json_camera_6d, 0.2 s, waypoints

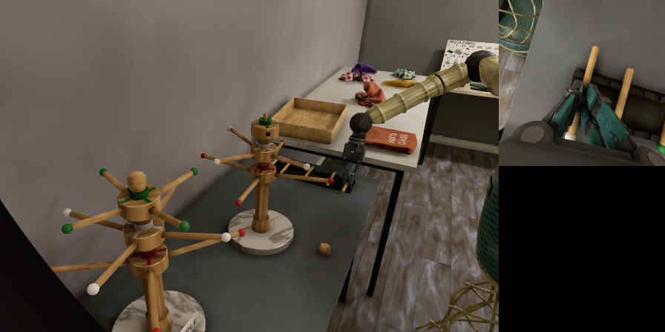R 403 55 1444, -16 97 20, -89 -23 39, 10. Camera 756, 2 -88 -47
{"arm": {"position": [0.403, 0.055, 1.444], "rotation": [-0.423, 0.117, -0.898, -0.892, -0.229, 0.390], "gripper": 0.010}}

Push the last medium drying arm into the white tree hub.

{"arm": {"position": [0.402, 0.046, 1.438], "rotation": [-0.423, 0.117, -0.898, -0.892, -0.229, 0.390], "gripper": 0.000}}
